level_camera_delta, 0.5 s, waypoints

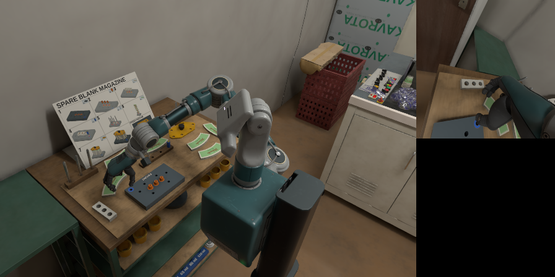R -271 837 780, 1 100 1, -94 2 -33, 46, tips 15 16 124, 23 77 125, 7 77 125, -10 40 66, -21 39 59. Base. Camera 936, 3 61 79, 100 -5 0

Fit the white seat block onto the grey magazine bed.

R444522446499431501501t500500500i500500500m500500500r500500500l500500500 B500500500
